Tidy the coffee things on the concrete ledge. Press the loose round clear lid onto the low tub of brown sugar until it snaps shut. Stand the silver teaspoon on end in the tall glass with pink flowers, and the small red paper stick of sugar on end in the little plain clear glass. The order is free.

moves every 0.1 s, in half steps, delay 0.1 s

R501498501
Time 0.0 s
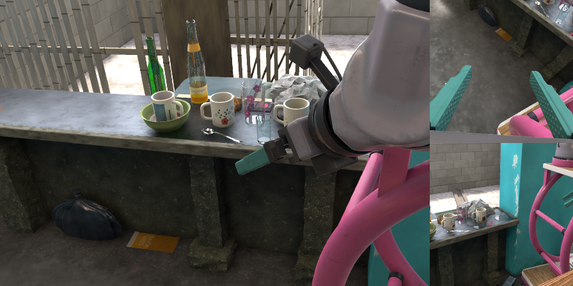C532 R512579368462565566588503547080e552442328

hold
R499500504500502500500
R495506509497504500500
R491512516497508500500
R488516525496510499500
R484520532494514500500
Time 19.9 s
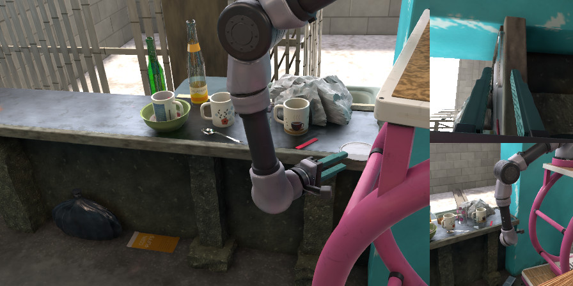C532 R571661481580510559492600494026e513558447

R507500504
R513500509
R517500511
R515498511
R509498505
hold
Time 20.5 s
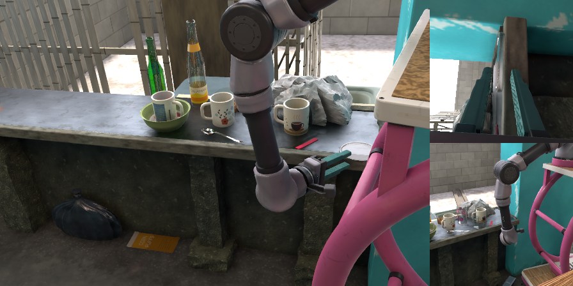C532 R574661483580510559492600494026e515558449

hold
R501498499501500501495
hold
R500498500500500500500
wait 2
R501498499500500500495
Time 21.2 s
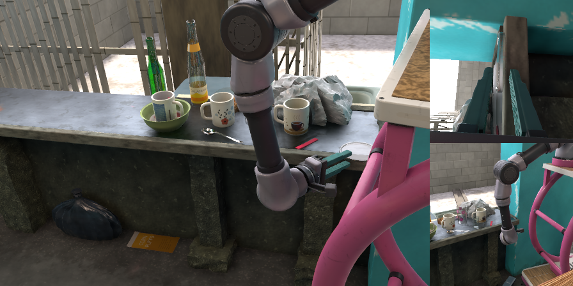C532 R574662483580510559492599494021e515558449

hold
R501498499500500500495
hold
R501496499500500500497
hold
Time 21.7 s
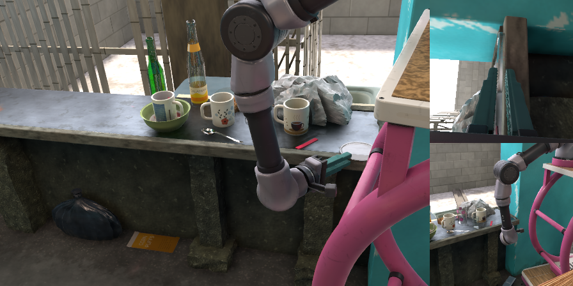C532 R574662483580510559492600494010e515558449

hold
hold
R500500500501500501497
hold
hold
R500498497499500501500
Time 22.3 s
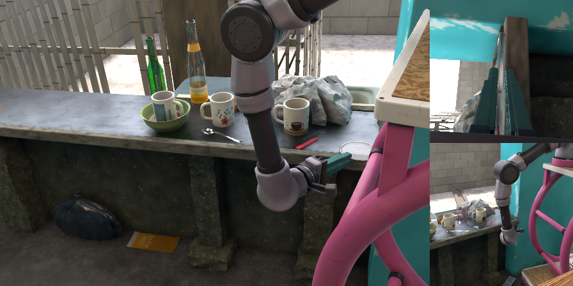C532 R574661483580509559493600494009e515559448

hold
hold
hold
R493478502500498500500
R483454506499492501500
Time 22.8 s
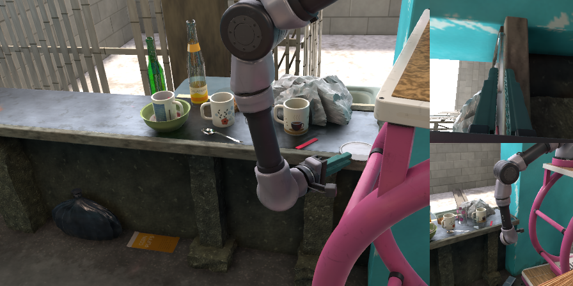C532 R574661483580510559493600494009e514557449

R467434513496480502500
R454422518493470499500
R447416519491466498500
R447418519493464499500e462420479
R450424525494462497500
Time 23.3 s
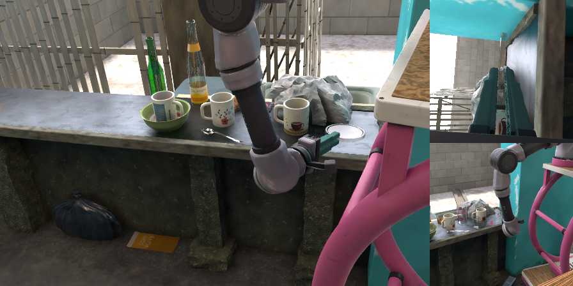C532 R563643488565514575495599486009e503537445

R453430530494464497500
R455440537493464499500
R458448543493464499500e490448499
R463458550491462498500e496458507
R466464555491462498500e499466513
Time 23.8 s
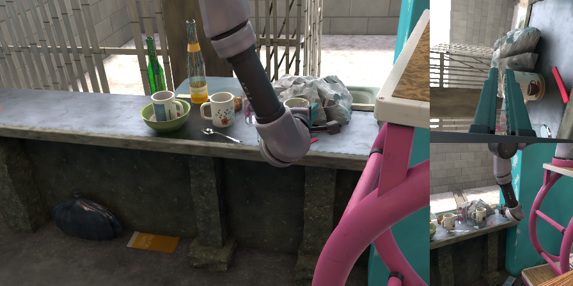C532 R551627498536519591502598479009e498521443

R464468557493464499500e504470517
R466470558493464499500e507472522
R466472558493462499500e508474527
R466474558493462499500e513476531
R464476557493462499500e514478535
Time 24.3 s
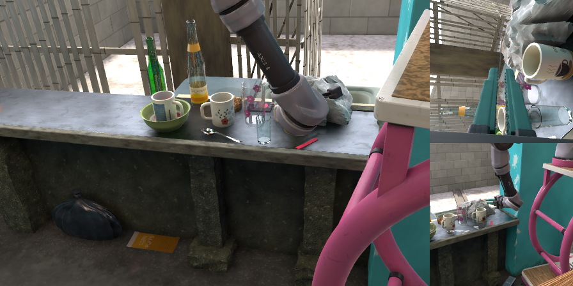C532 R542620513504526597512596474009e500514450

R464480557493464499500e519480539
R464486557493464499500e522482541
R464490557491462498500e525486544
R466494558491462498500
R464496557493462499500
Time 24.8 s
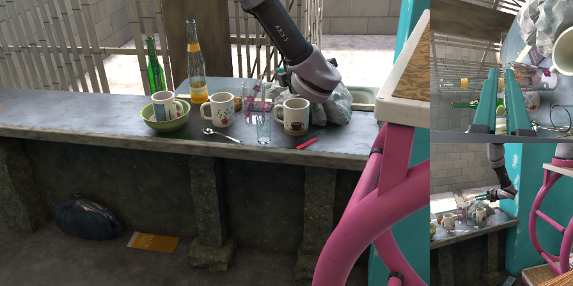C532 R532616529473533591522594473009e506509461

R464500557492462500500
R466504555490462499500
R466508555491462498500
R464512554493462499500
R466514553493464499500
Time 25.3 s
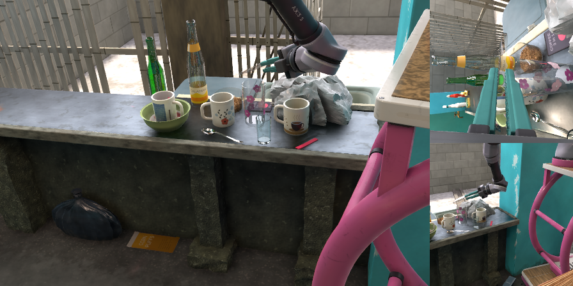C532 R523618545445540574532591475009e514512471

R467516551491464498500
R468520550491462498500
R470522551492462500500
R470524548492464500500
R470522548491464498500
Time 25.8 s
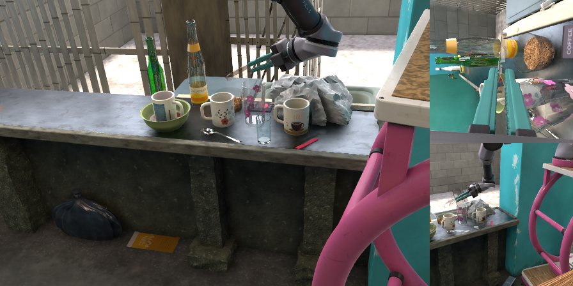C532 R514624559425545548541589481009e525522482

R471522549491464498500
R475520545493466499500
R486512525496478499500
R495502506
R499496499
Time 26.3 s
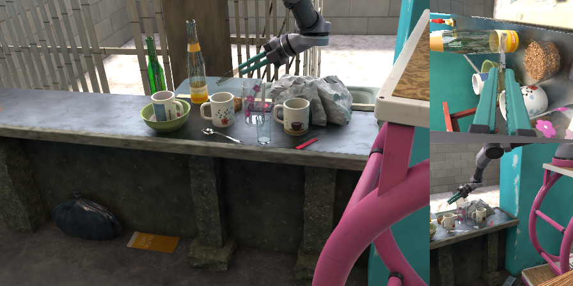C532 R508630570416548523547588487009e537532489

hold
R500498497
R497510494501502501500
R497522492502504504500
R495526490502506504500
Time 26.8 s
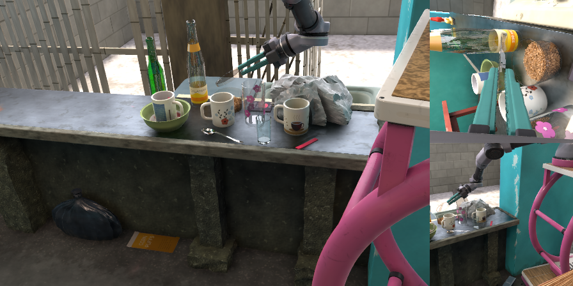C532 R508632569416548525546588487009e537534488

R498522493
R498516493
R501512496500502500536
hold
hold
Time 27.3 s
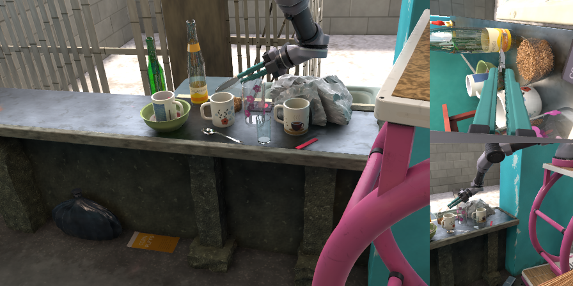C532 R507637568416546527544589486009e537537487

R500496500
hold
hold
hold
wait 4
R500494497
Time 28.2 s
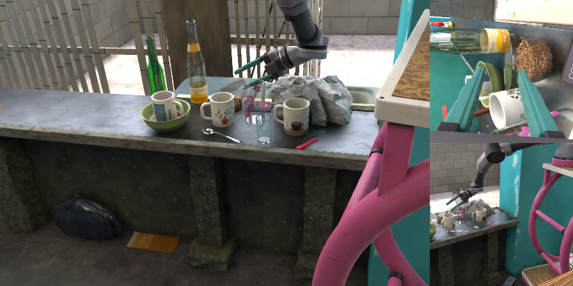C532 R507637568416546527544589486045e537537487

hold
hold
hold
hold
R503512497497498486500e484508485
R505524494492498473500e470510473
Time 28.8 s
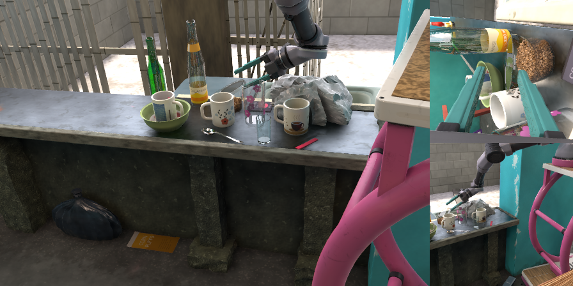C532 R508638568417550527547587485045e536538486

R503530494490500466500
R508528497490502466500
R508522497492500473500
R511516497495500482500
R500508500
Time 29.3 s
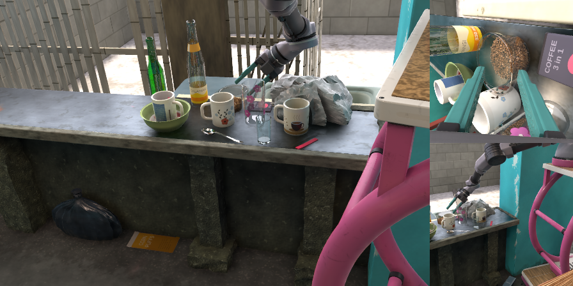C532 R510645567433571521567571478045e530540481

R486500501
R478496504
R479498505
R487498502
hold
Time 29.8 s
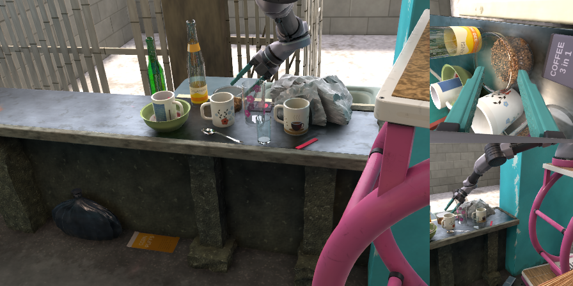C532 R505646569433571521568570478045e530541480

hold
R508496497
R514492494
R514474494
R506458497500502497460
R492462503497510492460
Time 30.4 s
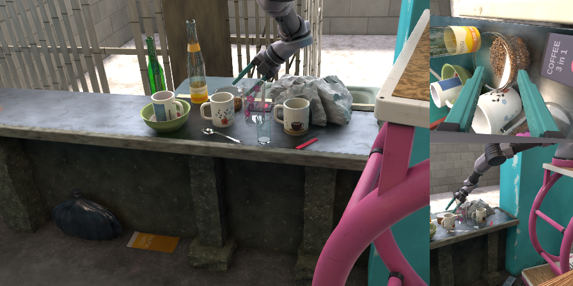C532 R507643568433571522568570478045e528537480

R478478507492520485460
R468492509491528481500e460496461
R466502510489530479463e464506459
R466512510489532479500
R469516510490530478500
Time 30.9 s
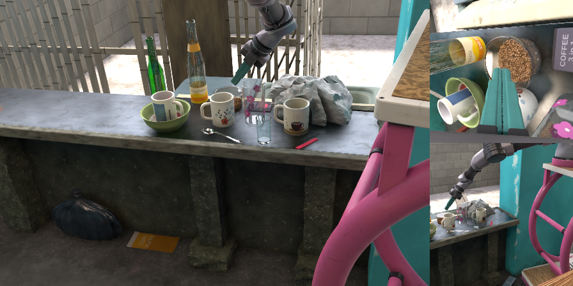C532 R501641570450582527571557458000e519535472

R476520505494522483500
R486518503497514492500
R496510502498506496500
R499500499
hold
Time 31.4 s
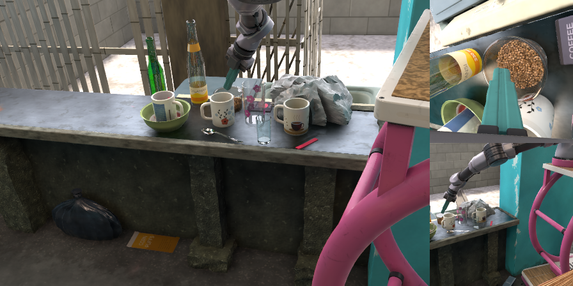C532 R496645572463588529569547446000e519539470

hold
hold
R500496497
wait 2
R501496499
hold
R501500499
R501506499
R501510499
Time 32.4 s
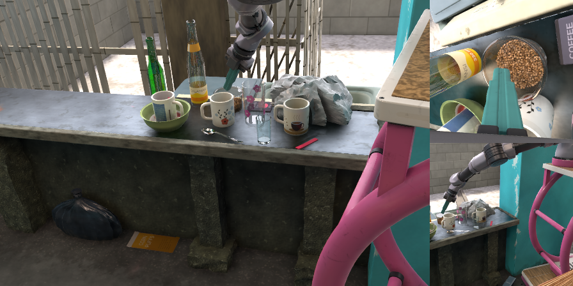C532 R496646572463588529569547446000e520539470

R500508497
R500510497
R500514497
R501518496
R501520499
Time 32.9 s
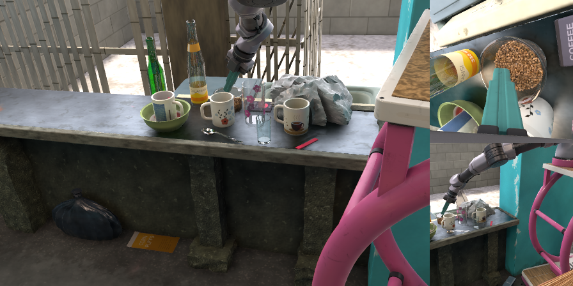C532 R496648572463588530569548446000e520540470

hold
hold
R501492499
R503462497500502497524
R504428498501504490500e465456476
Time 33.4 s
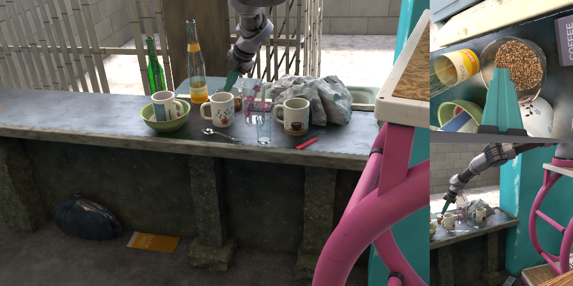C532 R497645572464588530569547445000e519538470

R506406497502506480500e453448463
R515410487503508476500e450452451
R525426469503510473500
R540454444504510471500
R552478425504510471500
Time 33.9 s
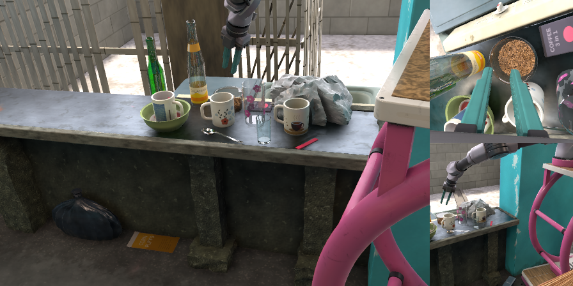C532 R502626566485593534574533441024e506527456

R561490412503510473500e456508403
R564494409502510472500
R565498408503510470500
R565498408503510470500e474524401
R562500408503508473500e481530402
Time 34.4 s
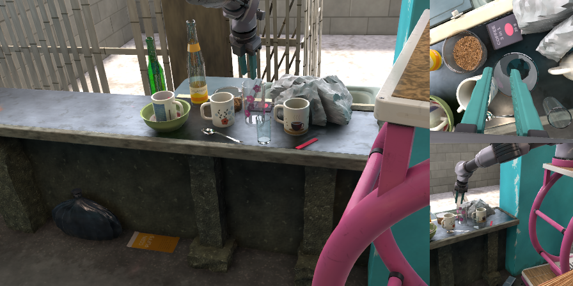C532 R518626543511592536574516435024e496530430

R561504409502508474500e489530406
R558514412502508477500e495532414
R556524418502506483500e498528425
R553540421502504489500e499510445
R547550424501502493500
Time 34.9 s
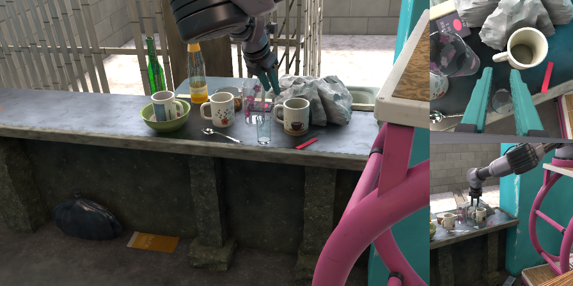C532 R532631520529588537573505431024e494537410

R543558426e501508466
R545564427e503510473
R543564429e506516473
R541560434e505512480
R525536458e500502494
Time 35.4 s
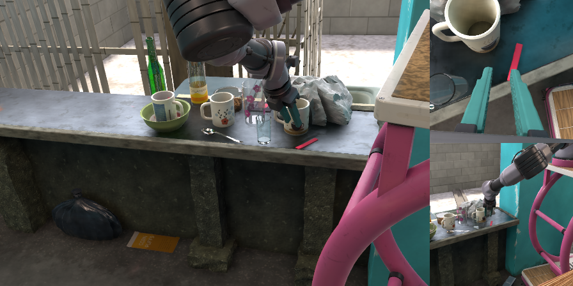C532 R543648502530588537573504431024e495540401

Re499496501
hold
R500498500
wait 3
R500500500
hold
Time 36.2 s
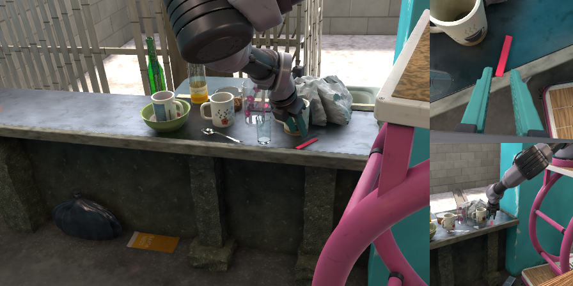C532 R544650500530588537572504431024e495540401

hold
hold
R504522504
R508544510e507522531
R509548511e506516541
R508538510
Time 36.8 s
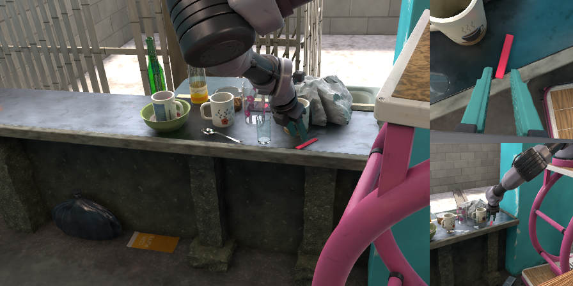C532 R545656501531588537572504431024e496543407

R504528504500500500500
R503518500e501502520
R501508499
hold
hold
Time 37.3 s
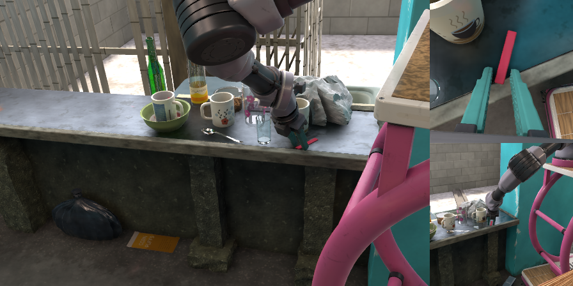C532 R546662502531588537572504431024e497544410

R500498500500500500497
hold
hold
hold
hold
R501498499500500500497
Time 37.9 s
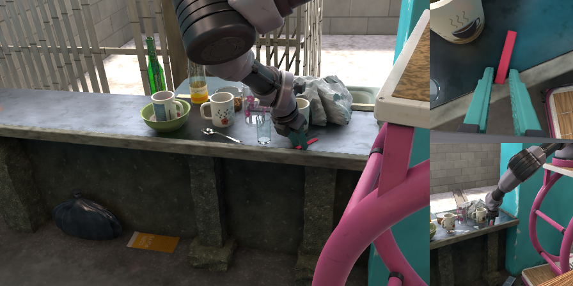C532 R546662502531588537572503431021e496544410

hold
R500498500500500500497
hold
R500498500501500501497
hold
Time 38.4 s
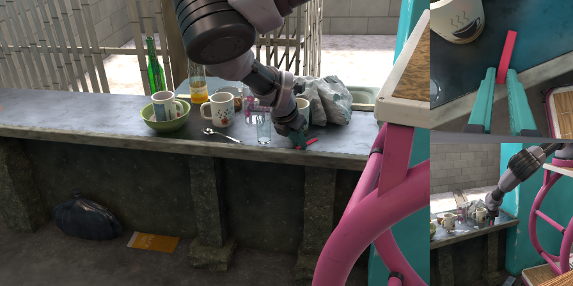C532 R546662502531588537572503431012e497544410

R501498499500500500497
hold
R501500499500500500497
hold
R501500499500500500504
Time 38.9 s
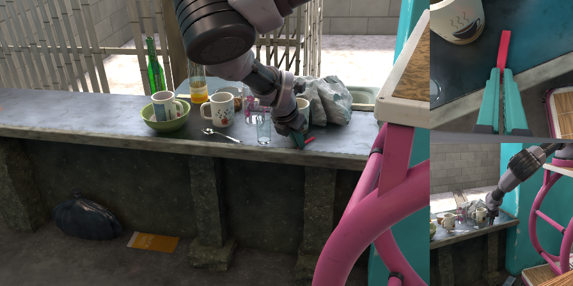C532 R546662502531588537572504431004e496544410

hold
hold
hold
hold
hold
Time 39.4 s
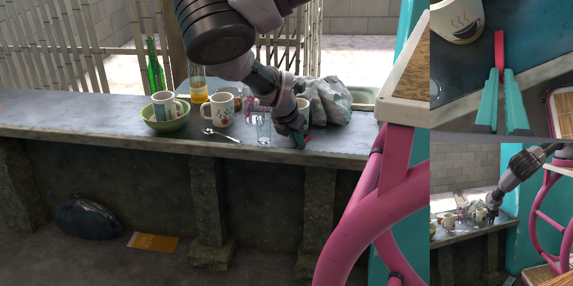C532 R546662502531588537572504431006e496544410

R497480494499502501500
R491458492499504504500
R484438491496510510500e480438507
R477430490494518516500e480418522
R474426490491524519500e480402536
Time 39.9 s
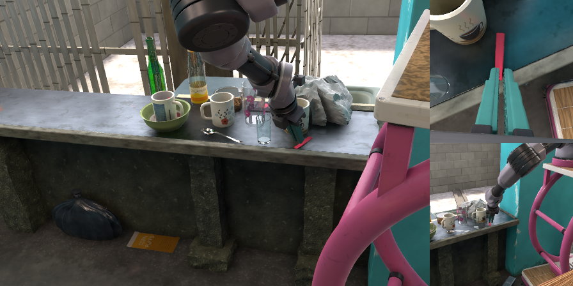C532 R543653501528590534568506427006e493531412

R474430490491522519500
R484454494495514512500
R494482497499506504500
hold
hold
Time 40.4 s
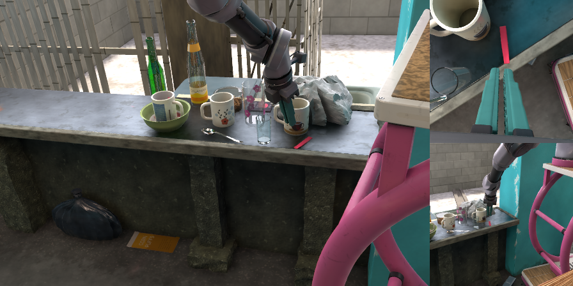C532 R538641500522594527557510419006e491518417

hold
R510516504499484499517
R516536509497470494500
R520546510495464493500
R517544511495464493500e515578484
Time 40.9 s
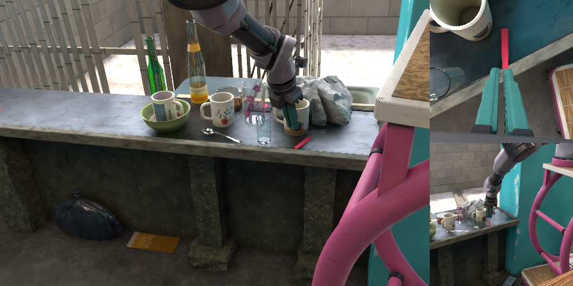C532 R541648501521594528571506429017e493528416

R520544510495464493500
R516544509497466494500
R515542511497478497500e516546509
R510538509499488499500e510522525
R506530505e507512522
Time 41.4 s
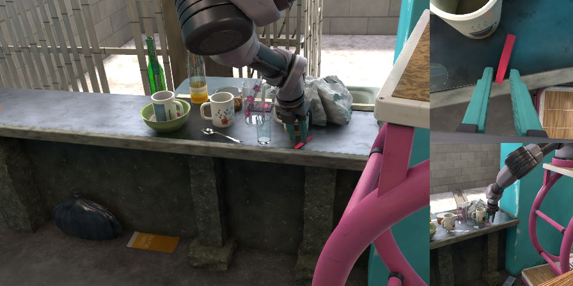C532 R545660504518594529586500448023e497542417

R501522499e506512508
R501510499e503508503
Re501502501
R500498500501500501497
hold
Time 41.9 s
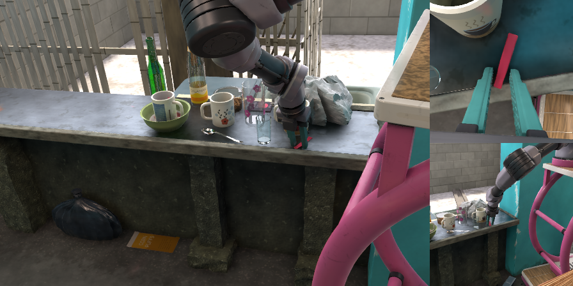C532 R545663504517594530586500449023e497544418

R500498500500500500500
hold
hold
R501498499500500500497
hold
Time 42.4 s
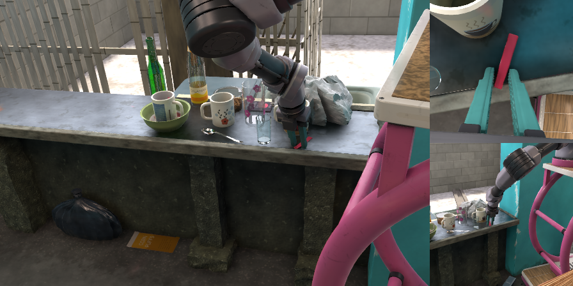C532 R545663504518594530586500449016e497544418

R501498499500500500497
hold
R501498499500500500497
hold
R500498500501500501497
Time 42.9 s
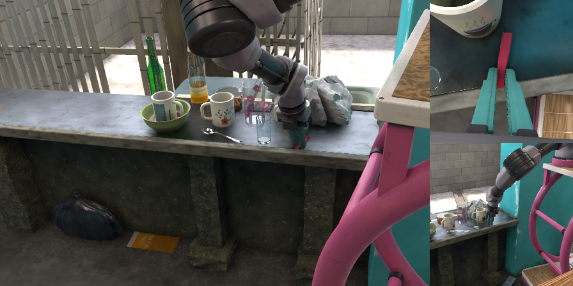C532 R545663504518594529586500449011e497544418

hold
R500500497500500500497
hold
R501502499500500500505
hold
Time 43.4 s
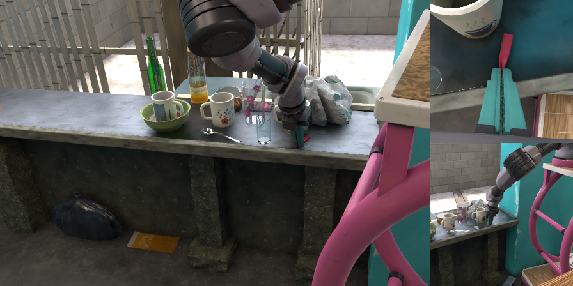C532 R545662504518594530586501448002e497544417

hold
R501498499
hold
hold
hold
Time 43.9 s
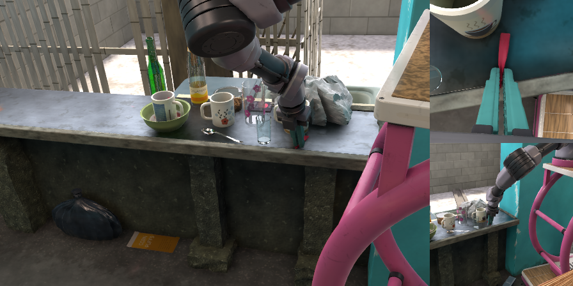C532 R545662504517594530586501449005e497543417

hold
R500498500500500500497
hold
hold
hold
R501498499
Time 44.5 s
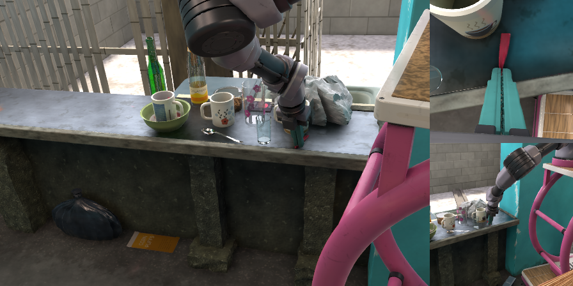C532 R545662504518594530586500449001e497543417

R498484493
R495464487500502503508
R488446484497508506500
R481436480495514512500e479426511
R476428476492520517508e481412518
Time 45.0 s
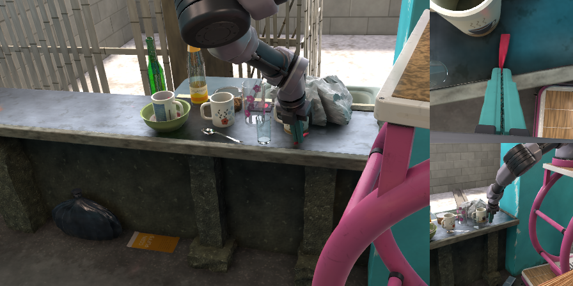C532 R543654502516595528584503445002e494533417

R476428476492522517500e484406523
R484450482492516512500e492432520
R492478490496506504500e498472509
hold
hold
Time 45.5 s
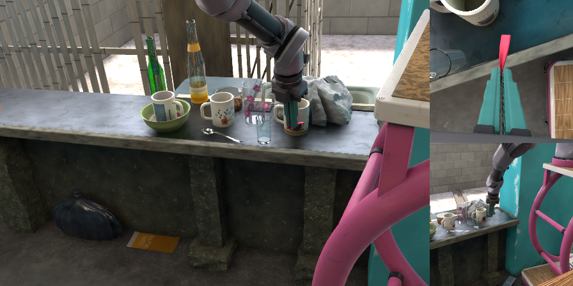C532 R539642498509597522576508435003e492519421

hold
hold
hold
hold
hold
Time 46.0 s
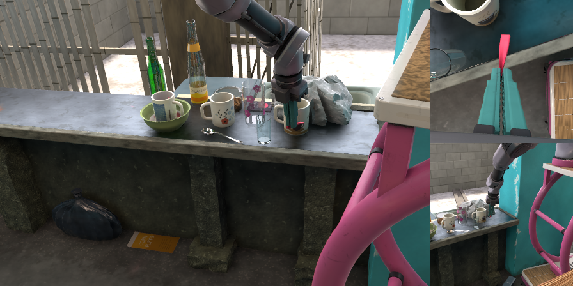C532 R539642498509597522576508435003e492519421

hold
hold
hold
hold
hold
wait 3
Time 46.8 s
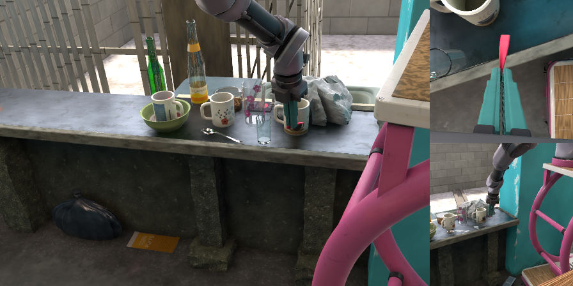C532 R539642498509597522576508435003e492519421

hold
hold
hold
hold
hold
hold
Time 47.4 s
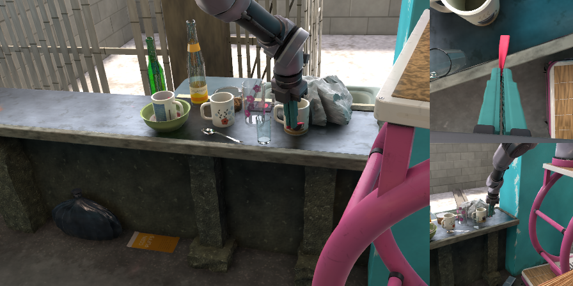C532 R539642498509597522576508435003e492519421

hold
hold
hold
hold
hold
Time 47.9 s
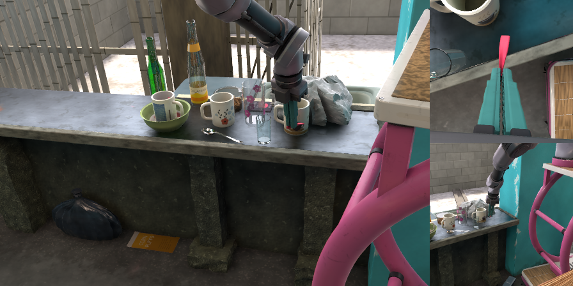C532 R539642498509597522576508435003e492519421

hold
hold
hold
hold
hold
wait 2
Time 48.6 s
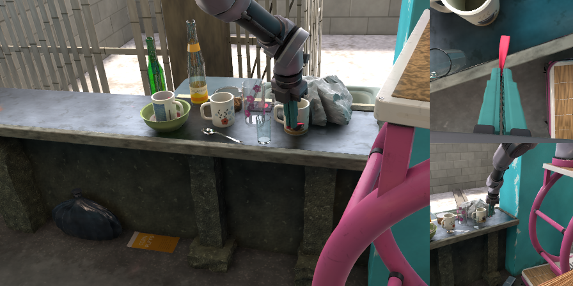C532 R539642498509597522576508435003e492519421

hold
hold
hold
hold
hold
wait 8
